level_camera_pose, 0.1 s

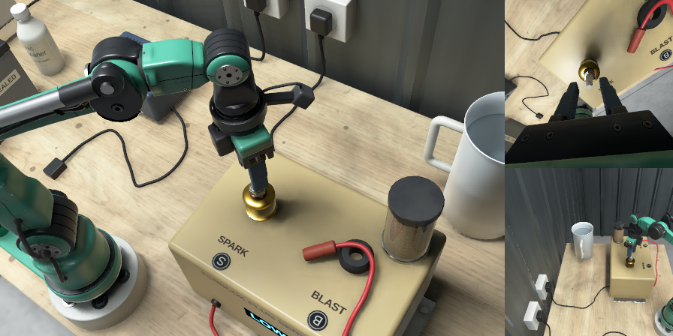R -63 514 356, 0 100 0, 40 0 -92, 30. Camera 1679, -10 82 57, 99 12 0
R484629339500600500540500408030

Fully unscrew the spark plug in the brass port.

R484635339500600500540500408029
